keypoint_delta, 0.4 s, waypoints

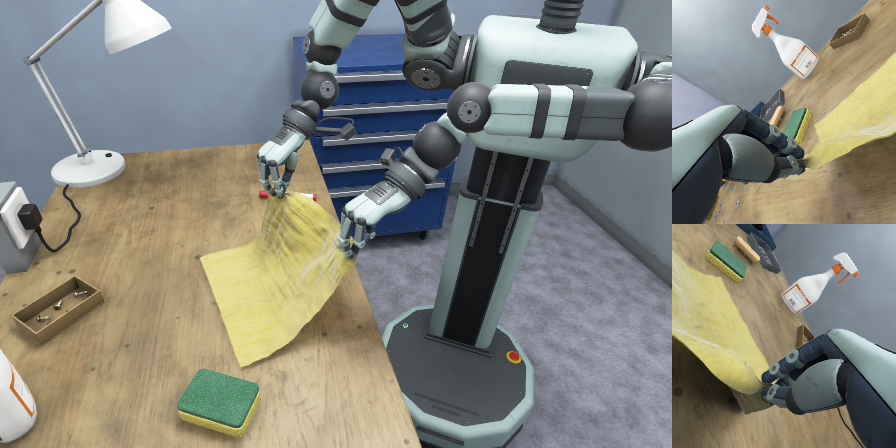R -99 437 685, -11 99 -11, -67 -16 -72, 0, tips 12 29 105, 21 39 105, 4 42 106, -9 36 47. L 33 430 514, -23 96 -17, 78 28 56, 0, tips 12 -33 106, 20 -42 105, 5 -43 105, -9 -36 47. Camera 1472, 1 60 80, 100 -2 0

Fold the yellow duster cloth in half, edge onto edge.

R486420486488496477494492473t503517494i497494497m500494496r500500500 L519420510504499490509498485t503484494i498507497m499507496r500501500
